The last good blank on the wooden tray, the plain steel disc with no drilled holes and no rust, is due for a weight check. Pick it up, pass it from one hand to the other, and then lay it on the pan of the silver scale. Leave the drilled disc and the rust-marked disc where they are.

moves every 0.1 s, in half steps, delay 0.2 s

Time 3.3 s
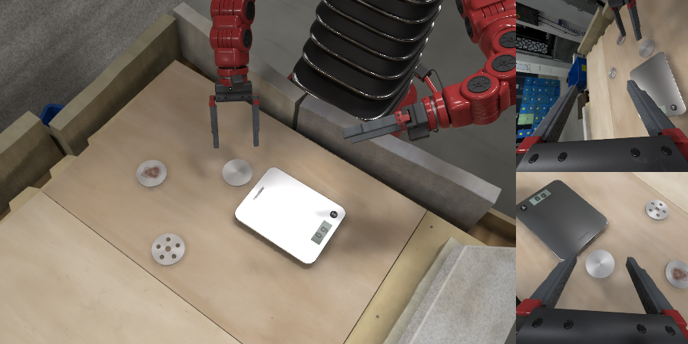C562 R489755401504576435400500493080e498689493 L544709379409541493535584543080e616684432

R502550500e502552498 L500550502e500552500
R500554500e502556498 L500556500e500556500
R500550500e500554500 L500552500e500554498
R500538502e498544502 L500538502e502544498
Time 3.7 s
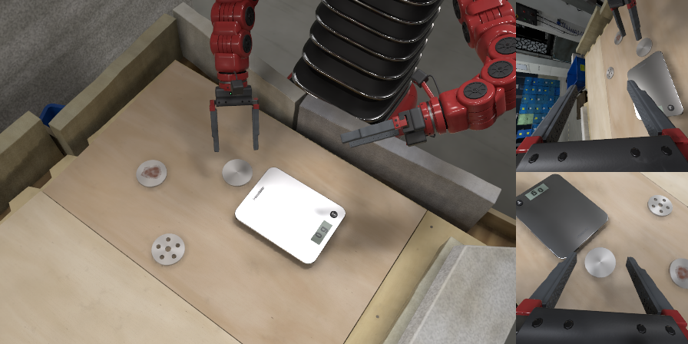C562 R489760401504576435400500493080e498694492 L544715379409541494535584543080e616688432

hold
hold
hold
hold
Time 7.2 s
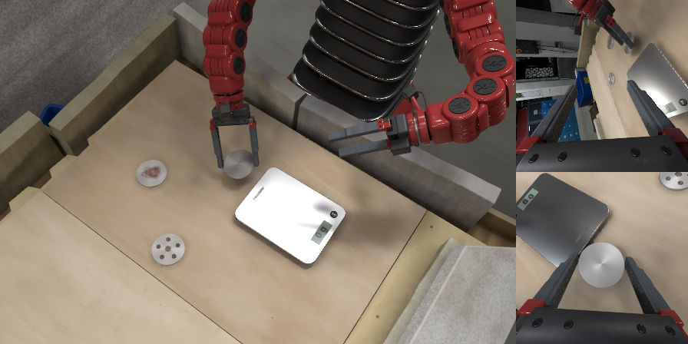C562 R491768396514580442403522507075e496699483 L540722382408540501540591513080e614697430

R508458502518522463500 L477502517462528498500
R510460504518522463500 L477502517462530498500
R510462504518522461500 L477504517464530498500
R508462504516520461500 L477504517464530498500
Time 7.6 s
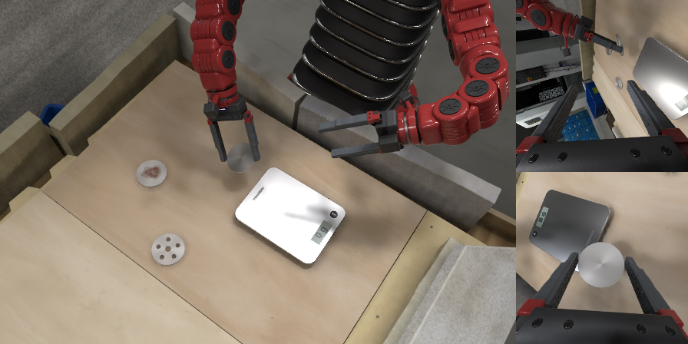C562 R492761396524582448411540522075e491695479 L536723385410542508541590487080e611696428

R510460502516520461500 L477506517464528498500
R510460502518520463500 L475506517464528498500
R512462503518520463500 L475506517464528500500
R512462503518520463500 L475506515464530500500
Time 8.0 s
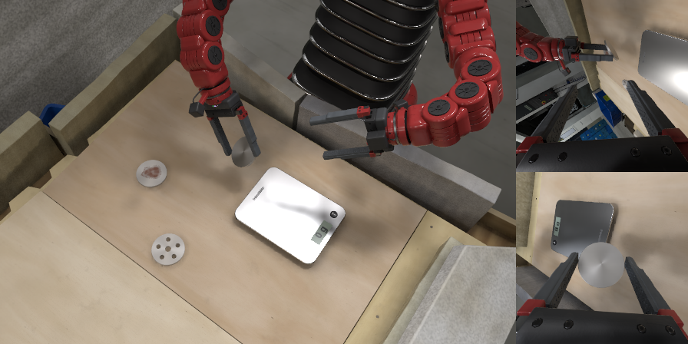C562 R494755397536580452426556537075e487692476 L532724387412545514537584461080e608696425

R510464499516522463500 L475508515464530498500
R512466501518522463500 L473508515464528498500
R514468501518522463500 L473508515464528498500
R512468501518520463500 L475508513464528498500
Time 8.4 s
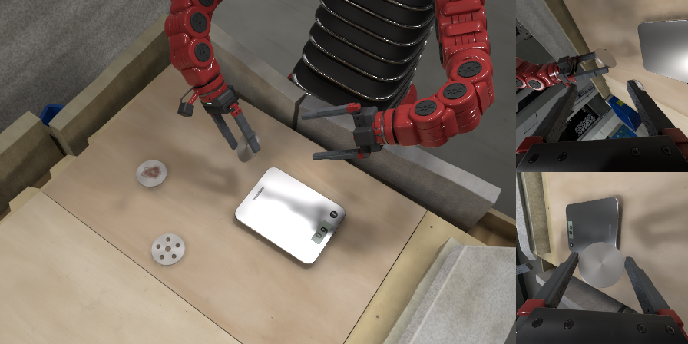C562 R495750397546576454441565549075e483689473 L528725389414548518530575441080e605695423

R514466501516520463500 L475508513464528498500
R512468501516520463500 L473510511464528498500
R512470501518520463500 L473510511464528498500
R512472499518520463500 L473512511464530498500
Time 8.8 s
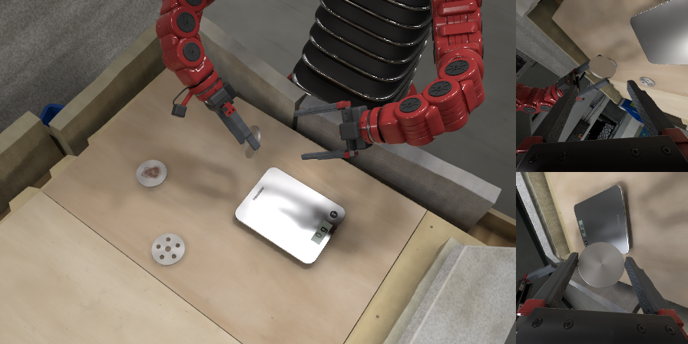C562 R498744396558569455466570563075e480687471 L523728392419554522517559421080e601694421

R512472499518520463500 L473512511464530500500
R516472499516520463500 L472512509462528500500
R514474499516520465500 L474512507464526500500
R512476499513516471500 L476510507470522498500
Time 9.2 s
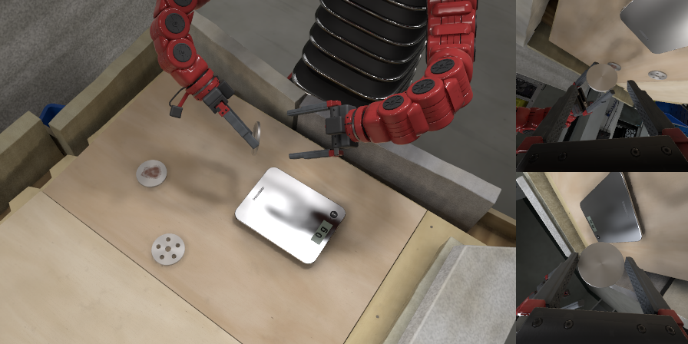C562 R500740396566560455490567573075e478686470 L518730393423559524502541409080e597693420

R510480497511512479500 L482508505478518499500
R506486498507508486500 L488504503486510499500
hold
hold
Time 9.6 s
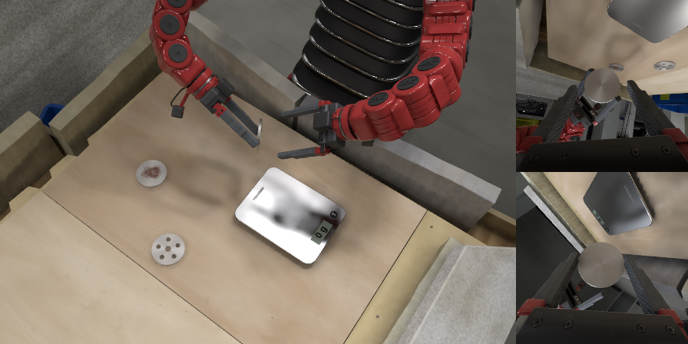C562 R502737395571552452508562578075e476687470 L514732394426563524490525404080e593693419

hold
L484508507
L465516512
L453522516
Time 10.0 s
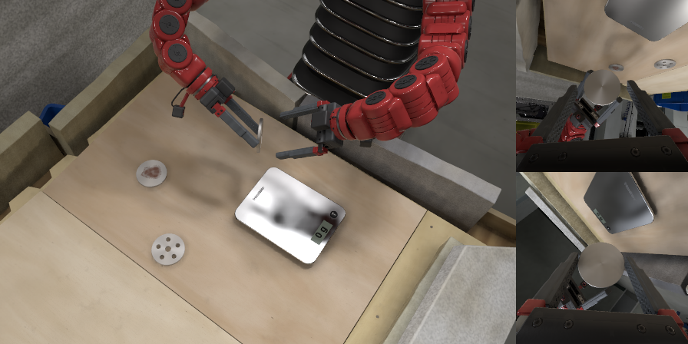C562 R502737395571551452510561579075e476687470 L514732394426564523490523403080e593693419

L455520514
L463514510
L476508507
hold
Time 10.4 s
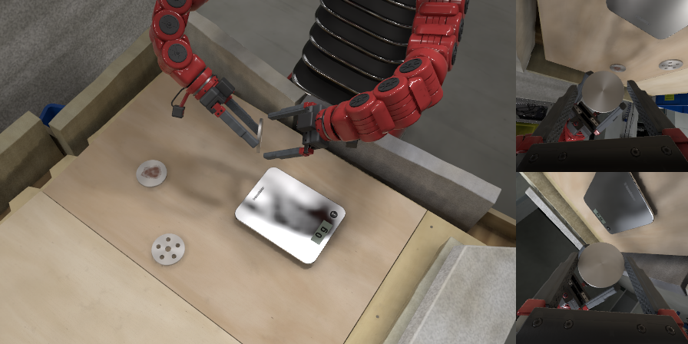C562 R502737395571551452510561579075e476687470 L506736396426563523489523403080e588694420

L496500504
hold
L500498502500500500460
L500498502500500500460
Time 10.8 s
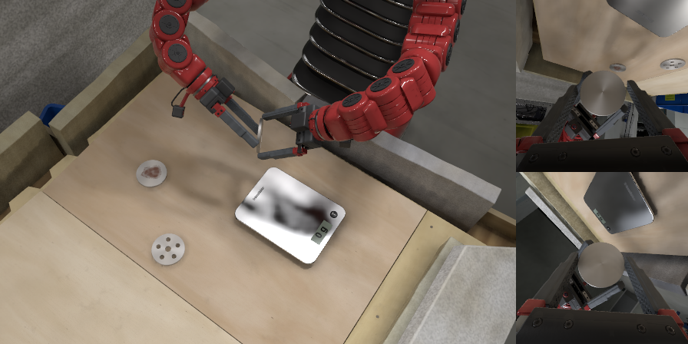C562 R502737395571551452510561579075e476687470 L504737397426563523490523403080e585694421

L500498502500500500460
L500496502500500500490
L500496502500500500490
L500496502500500500490
hold
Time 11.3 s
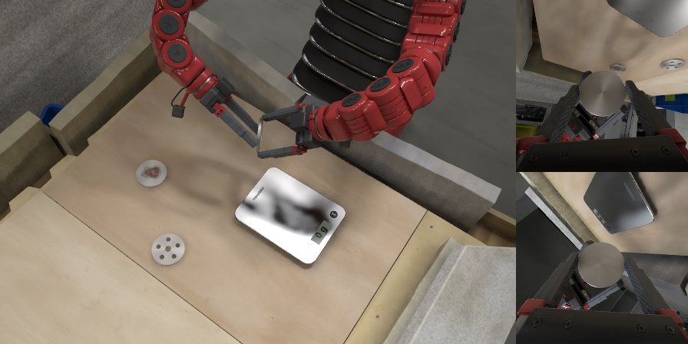C562 R502737395571551452510561579075e476687470 L504737397426564523490523403075e585694421

hold
hold
hold
R502498500498500500510
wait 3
R494498504 L508498498496504500500
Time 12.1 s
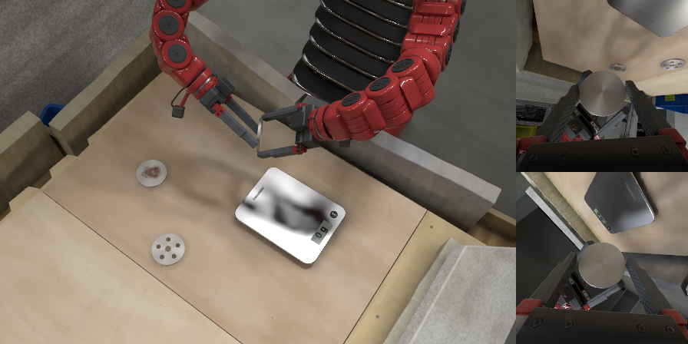C562 R502737395572551452510561578080e476687470 L504737397426564523490523403075e585694421

R484498505500502500500 L522498497492508498500
R463498510500508500500 L532500494484516493500
R437500515500516500500 L536502494476522491500
R419500522500522500500e472506541 L533504490471528489500
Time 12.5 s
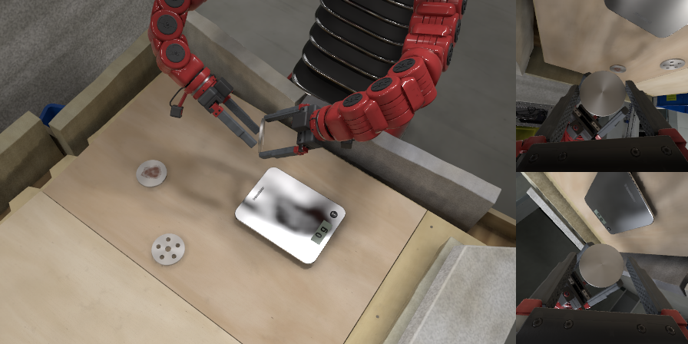C562 R500737395571550451510561578080e476687470 L506737397428565523487520403075e586694420

R409498527500526500500 L529506489467532486500
R406498533500526500500 L525506487467532486500
R408496535500524500500 L523506487467534486500
R410496540500522500500 L523508485467532486500
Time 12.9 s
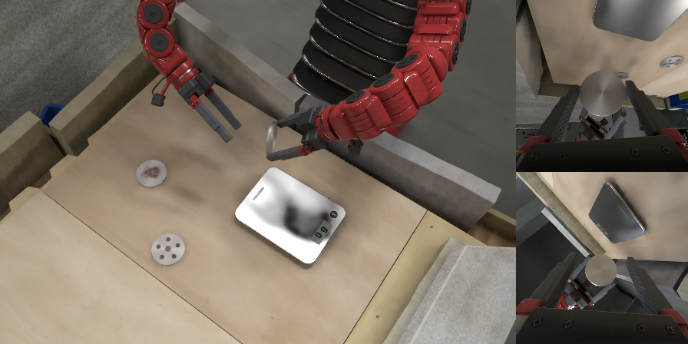C562 R487737399565551443520561577080e471687476 L511739395436574522472505404075e587692418

R410496542500522500500 L519510485467532486500
R420498540500518500500 L519510483465532486500
R438498533500514500500 L517512481465532486500
R461498522 L515510481465534486500
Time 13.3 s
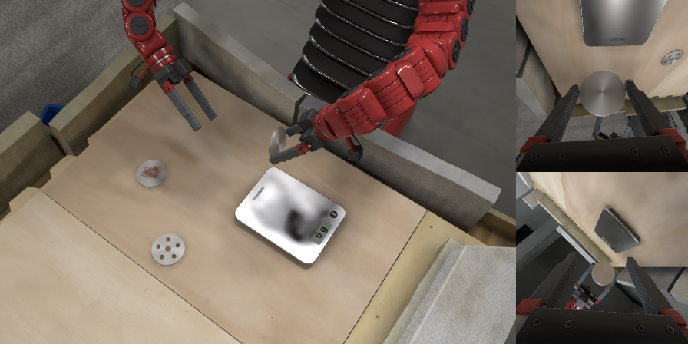C562 R472737406557551435530561573080e466687484 L514741392446582518454490412075e586688416

R481496511 L513512479467532486500
L509512478467532486500e486480493
Re502502500 L509512478467532486500
Re500504502 L507512476465532486500
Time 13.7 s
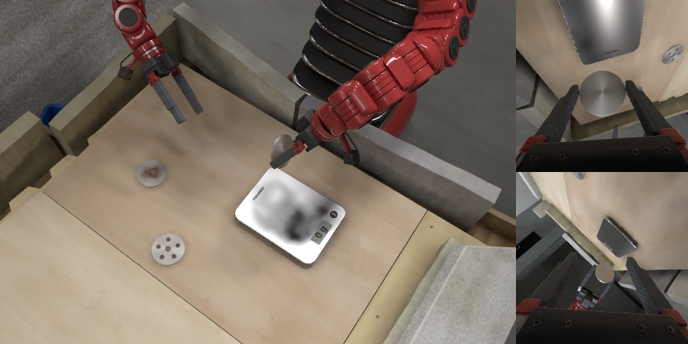C562 R465737409554551432534561572080e463686487 L517743388456589510437477426075e584686415

L507512476465532486500
L503514476465532486500
L503516476465532486500
L503516476465532486500
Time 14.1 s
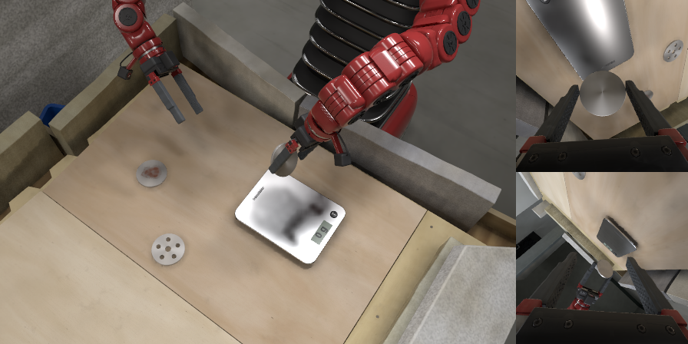C562 R465737409554551433533561572080e463686488 L518746384465593499423470444075e582683415

L503516476465532486500
L503518476465534486500
L501520480467534486500
R502498500 L499520480467532486500
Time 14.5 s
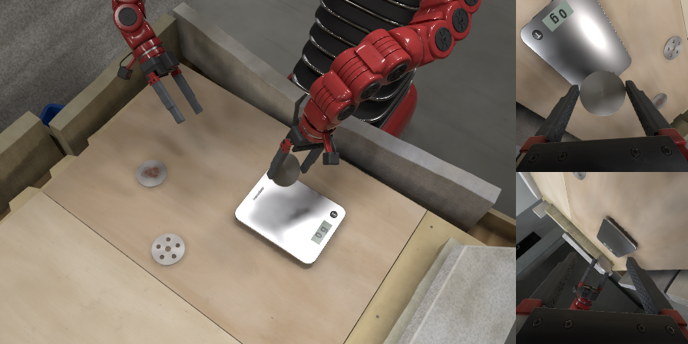C562 R465737409553551432533561572080e463686488 L518749380471595486411468467075e580683416

L497518480465532486500
L497520480465532486500
L497522482465534488500
L499524484467532486500
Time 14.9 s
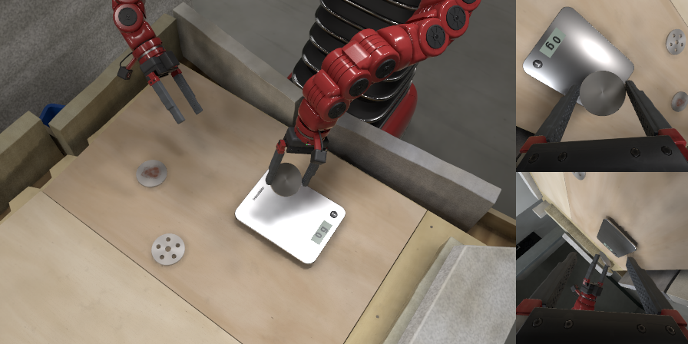C562 R465737409553551432533561572080e463686488 L518754376475593472405472491075e579684418

L499524484465532486500
L499524486465532486500
L497524488465532486500
L499526490467534486500
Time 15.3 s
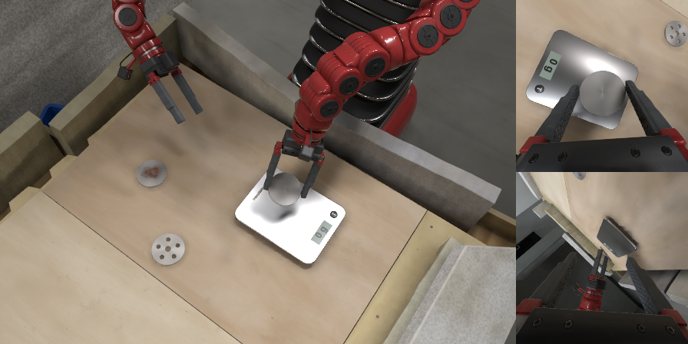C562 R465737409553551432533561572080e463686488 L517758373476588459403480514075e578686421

L498528492467534486500
L498526494469530488500
L498522498474524491500
L500516500482516495500
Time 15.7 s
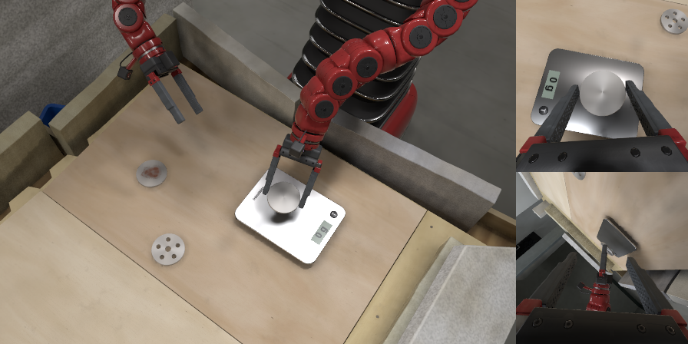C562 R465737409553551432533561572080e463686488 L517763371473581447407493536075e578690425

hold
hold
hold
hold
